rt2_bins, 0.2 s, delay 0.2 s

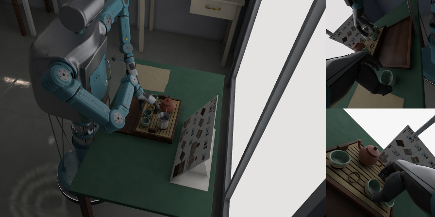R 367 86 101, 1 0 -100, 100 1 1, 58, tips 15 10 124, 22 83 125, 4 83 125. L 200 324 62, 0 0 -100, -71 70 0, 62, tips 16 -8 124, 21 -85 125, 4 -85 125. Base. Camera 602 -1047 1280, -9 70 -71, 97 21 8

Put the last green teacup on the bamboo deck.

0 145 103 145 129 114 127 101 128 128 128 128 128 128 128 128 128 128 128 128 128 128 128 91 128 128 128 128 128 128 128 128 128 128 128 128
